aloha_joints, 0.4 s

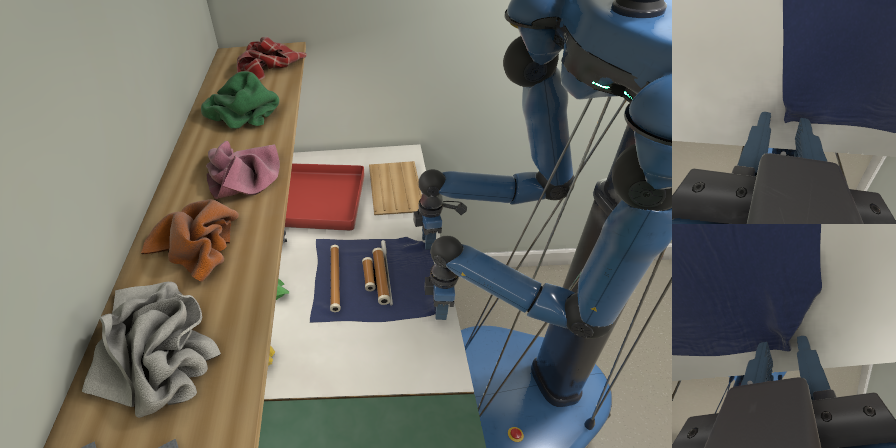R joints 14 -26 122 0 -97 -10, 270 -263 786, 0 0 -100, -8 -100 0, 30. L joints -44 -5 106 0 -100 29, 313 -9 786, 0 0 -100, -25 -97 1, 30. Torso joints 689. Base. Camera 630 750 1855, -6 -73 -68, -98 16 -8
[-0.763, -0.090, 1.842, 0.006, -1.751, 0.507, 0.32, 0.247, -0.449, 2.135, 0.002, -1.687, -0.167, 0.32, 0.689, 0.000, 0.000, 0.000]

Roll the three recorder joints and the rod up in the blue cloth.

[-0.752, -0.061, 1.881, 0.006, -1.821, 0.249, 0.35, 0.230, -0.424, 2.191, 0.001, -1.769, -0.398, 0.35, 0.689, 0.000, 0.000, 0.000]
